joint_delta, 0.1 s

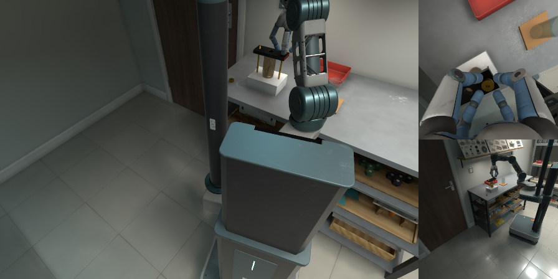R joints 20 -51 28 62 72 90 138, 586 81 1077, 0 0 -100, -100 0 0, 37, tips 0 -28 157, 28 0 157, 0 28 157, -28 0 157. Torso joints 577. Base. Camera -452 12 1564, 63 28 -73, 36 -93 -5

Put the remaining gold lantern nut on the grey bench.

R525468525474536501502501t500500499i500500500m500500500r500500500 B500500500
